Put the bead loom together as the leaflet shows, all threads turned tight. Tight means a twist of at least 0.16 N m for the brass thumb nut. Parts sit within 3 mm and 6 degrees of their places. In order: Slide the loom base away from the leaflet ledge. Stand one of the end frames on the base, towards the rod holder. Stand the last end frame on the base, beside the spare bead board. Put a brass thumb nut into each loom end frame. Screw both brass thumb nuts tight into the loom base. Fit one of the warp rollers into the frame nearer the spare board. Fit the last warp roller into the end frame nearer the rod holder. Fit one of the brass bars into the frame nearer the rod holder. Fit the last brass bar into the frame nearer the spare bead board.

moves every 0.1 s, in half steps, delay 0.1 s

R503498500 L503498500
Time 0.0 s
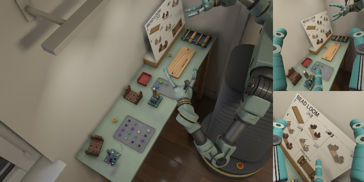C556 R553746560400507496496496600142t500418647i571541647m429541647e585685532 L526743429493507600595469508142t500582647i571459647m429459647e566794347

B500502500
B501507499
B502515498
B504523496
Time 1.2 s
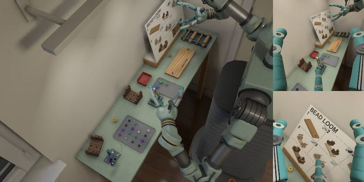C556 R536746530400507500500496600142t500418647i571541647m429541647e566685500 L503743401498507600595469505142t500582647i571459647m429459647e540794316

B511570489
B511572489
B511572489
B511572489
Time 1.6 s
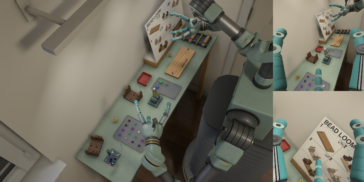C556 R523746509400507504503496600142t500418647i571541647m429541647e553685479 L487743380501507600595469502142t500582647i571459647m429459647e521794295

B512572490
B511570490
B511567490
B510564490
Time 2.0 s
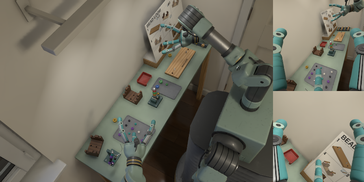C556 R509746488400507506506496600142t500418647i571541647m429541647e539685457 L469744361504507600595469499142t500582647i571459647m429459647e501794275

B510560491
B508555491
B508549492
B507544493
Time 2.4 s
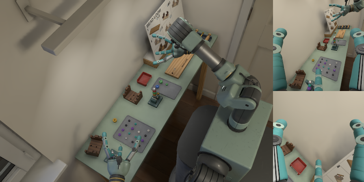C556 R498746472401507509509496600142t500418647i571541647m429541647e527685441 L455743346506507600595469496142t500582647i571459647m429459647e485794259

B506537495
B504530496
B503522497
B502515497
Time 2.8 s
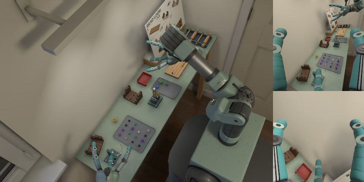C556 R492746463401507510510496599142t500418647i571541647m429541647e520685432 L447744337507507599595469495142t500582647i571459647m429459647e476794251

B501507499
hold
hold
hold
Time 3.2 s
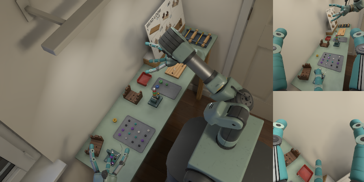C556 R491746462401507510510496599142t500418647i571541647m429541647e519685430 L446743337508507599595469495142t500582647i571459647m429459647e474794249

hold
hold
hold
Re513492509
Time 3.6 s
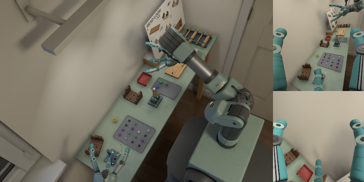C556 R491746462401507510510496599142t500418647i571541647m429541647e519685430 L446743336508507599595469495142t500582647i571459647m429459647e475794249

Re530480518
Re546470526
Re550470527
Re556470530
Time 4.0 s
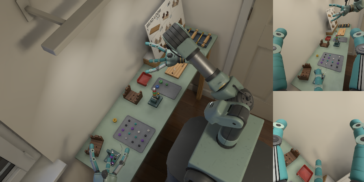C556 R491746462401507510510496599142t500418647i571541647m429541647e526680434 L446743336508507599595469495142t500582647i571459647m429459647e475794249

Re561470531
R506498500498500499500e565474532 Lt500496500i496502500m504502500
R522504493491496498500e562482532 L504494501495500496500t500488500i489506500m511506500
R547510485480490496500 L503490503489502491500t500488500i490506500m510506500
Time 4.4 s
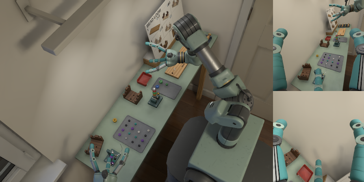C556 R492746462401507510510497599142t500418647i571541647m429541647e537675440 L446743336508508599595468495138t500577647i566461647m434461647e475794249

R581520470463482494500 L505486504483502489500t500490500i491506500m509506500
R613526457450476494500 L503484505480502486500t500493500i491506500m509506500
R636530443440474493500 L506484508473502479500t500495500i490506500m510506500
R648528434437472494500 L508480512465500473500t500495500i490505500m510505500
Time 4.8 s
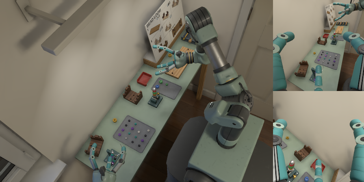C556 R507751456401512496499522598142t500418647i571541647m429541647e552676449 L446742337510517598592460498111t500565647i554469647m446469647e468787247

R653524428434474494500 L510478516458498469500t500494500i490505500m510505500
R655522427433476495500 L510480519455492467500t500493500i490505500m510505500
R655518427433478495500 L509486521450488466500t500492500i490506500m510506500e426402513
R656514428431480494500 L510492522449482464500t500492500i490506500m510506500e430402527
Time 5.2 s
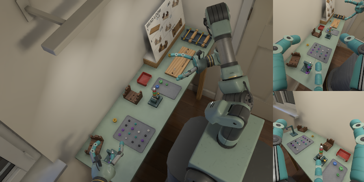C556 R533755443403510479488557582142t500418647i571541647m429541647e573681458 L448739340512539591582445513089t500558647i543475647m457475647e456771246

R656508428431482494500 L510500522446476467500t500491500i490506500m510506500e433404538
R656504428431486491500 L510508525444470470500t500491500i490506500m510506500
R657500427430488490500 L507518522442466479500t500491500i489506500m511506500
R657496427429488484500 L504526520442464488500t500489500i494504500m506504500
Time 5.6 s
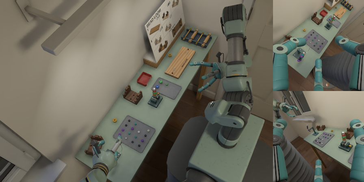C556 R559756431405504468486584552142t500418647i571541647m429541647e592689462 L449741344509565576567440543064t500547647i531482647m469482647e445755253

R656488425429488481500 L500536516443462496500t500488500i495503500m505503500
R653478423430490477500 L494544510445462503500t500487500i496502500m504502500
R646464422433492474500e566526493 L489550504448464511500t500497499i495503499m505503499
R607466439449496477500e547512491 L485552495453470515500t500488496i483510493m517510493
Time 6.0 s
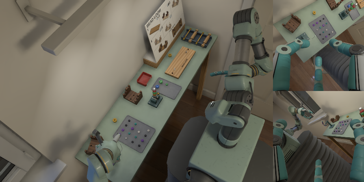C556 R584753419407501463495599514142t500418647i571541647m429541647e605696463 L448749346495585552554459573046t500534647i526485647m474485647e438742262

R560474464 L488536492467480514500t500497499i497502499m503502499
L494520492t500486496i487507494m513507494
R504494495 Lt500501502i508495503m492495503
hold
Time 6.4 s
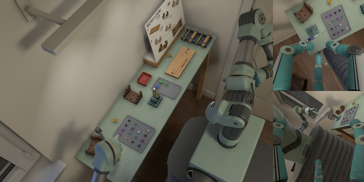C556 R592750415408502462501600501142t500418647i571541647m429541647e608696462 L446754345486591538549473583023t500524644i515491643m485491643e437737265

hold
Lt500502501
hold
hold
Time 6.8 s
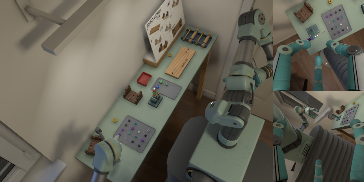C556 R592750415408502461501600501142t500418647i571541647m429541647e608696462 L446754345486591538549473583041t500529647i524486646m476486646e437737265

R503496497 L503496497
hold
hold
hold
R522498490497494495500
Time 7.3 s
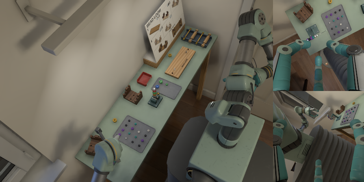C556 R592750415408502461501600502142t500418647i571541647m429541647e608696462 L446754345486591538549473583041t500529647i524486646m475486646e437737265

R546496484492488488500
R583484468484480476500
R607464458473476467500
R615430446461476459500
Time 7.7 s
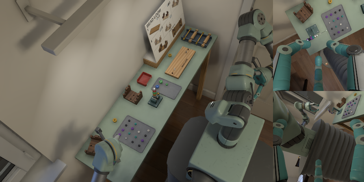C556 R603749411412509453513599495142t500418647i571541647m429541647e609697462 L446754345486591538549473583041t500529647i524486646m475486646e437737265

R602396442450480454500e485494503
R572364443439490451500e477486502
R543346450434500448500e471486504
R513334461431510446500e466490505
